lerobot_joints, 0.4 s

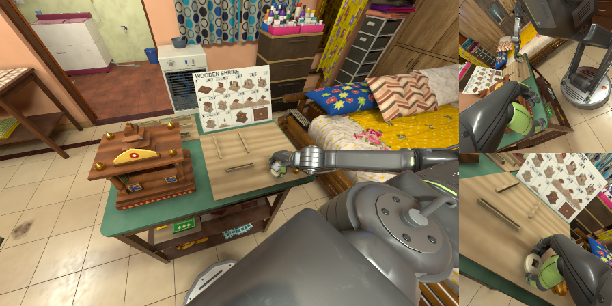R joints 96 108 -130 131 -153 46 -110, 302 -431 796, 0 0 -100, 95 -31 -1, 41, tips 14 20 124, 24 75 125, 6 76 125, -10 41 58, -21 41 53. L joints 123 71 -113 102 137 -86 -73, 367 290 1040, -2 1 -100, 23 97 0, 33, tips 15 -23 124, 24 -71 125, 6 -71 126, -10 -40 66, -21 -39 60. Torso joints 383. Base. Head -34 48. Camera 86 -45 1350, 56 -37 -74, -56 -83 0
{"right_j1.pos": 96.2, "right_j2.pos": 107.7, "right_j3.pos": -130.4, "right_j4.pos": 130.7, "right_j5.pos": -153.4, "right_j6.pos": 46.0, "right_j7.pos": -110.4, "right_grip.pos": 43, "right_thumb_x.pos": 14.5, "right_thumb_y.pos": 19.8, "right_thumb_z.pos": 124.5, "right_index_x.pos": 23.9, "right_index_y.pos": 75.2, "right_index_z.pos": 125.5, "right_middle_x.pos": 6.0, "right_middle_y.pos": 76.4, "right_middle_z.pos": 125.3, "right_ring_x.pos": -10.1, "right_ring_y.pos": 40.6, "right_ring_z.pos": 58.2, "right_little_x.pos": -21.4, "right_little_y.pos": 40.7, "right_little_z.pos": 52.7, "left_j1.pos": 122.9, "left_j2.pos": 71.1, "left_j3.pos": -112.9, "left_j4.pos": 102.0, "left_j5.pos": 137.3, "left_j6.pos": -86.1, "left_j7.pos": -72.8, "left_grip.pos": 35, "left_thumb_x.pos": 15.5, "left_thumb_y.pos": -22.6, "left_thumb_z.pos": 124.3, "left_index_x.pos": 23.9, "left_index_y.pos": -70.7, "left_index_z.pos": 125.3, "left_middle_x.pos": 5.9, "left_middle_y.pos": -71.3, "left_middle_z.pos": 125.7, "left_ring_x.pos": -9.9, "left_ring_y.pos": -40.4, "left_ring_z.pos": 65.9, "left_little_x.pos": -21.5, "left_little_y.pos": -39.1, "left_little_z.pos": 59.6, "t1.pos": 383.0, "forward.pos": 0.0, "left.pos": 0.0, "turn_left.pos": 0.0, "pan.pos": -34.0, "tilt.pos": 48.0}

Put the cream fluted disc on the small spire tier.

{"right_j1.pos": 97.3, "right_j2.pos": 102.2, "right_j3.pos": -120.5, "right_j4.pos": 137.8, "right_j5.pos": -144.4, "right_j6.pos": 59.0, "right_j7.pos": -109.1, "right_grip.pos": 27, "right_thumb_x.pos": 16.6, "right_thumb_y.pos": 38.1, "right_thumb_z.pos": 120.2, "right_index_x.pos": 22.7, "right_index_y.pos": 66.2, "right_index_z.pos": 123.3, "right_middle_x.pos": 6.2, "right_middle_y.pos": 66.5, "right_middle_z.pos": 122.4, "right_ring_x.pos": -9.8, "right_ring_y.pos": 43.3, "right_ring_z.pos": 56.1, "right_little_x.pos": -21.5, "right_little_y.pos": 41.9, "right_little_z.pos": 51.1, "left_j1.pos": 122.9, "left_j2.pos": 71.1, "left_j3.pos": -112.9, "left_j4.pos": 101.9, "left_j5.pos": 137.3, "left_j6.pos": -86.1, "left_j7.pos": -72.8, "left_grip.pos": 35, "left_thumb_x.pos": 16.1, "left_thumb_y.pos": -23.4, "left_thumb_z.pos": 124.2, "left_index_x.pos": 23.8, "left_index_y.pos": -70.0, "left_index_z.pos": 125.5, "left_middle_x.pos": 5.9, "left_middle_y.pos": -71.3, "left_middle_z.pos": 125.7, "left_ring_x.pos": -9.9, "left_ring_y.pos": -40.4, "left_ring_z.pos": 65.7, "left_little_x.pos": -21.3, "left_little_y.pos": -39.0, "left_little_z.pos": 58.9, "t1.pos": 383.0, "forward.pos": 0.0, "left.pos": 0.0, "turn_left.pos": 0.0, "pan.pos": -33.8, "tilt.pos": 48.0}
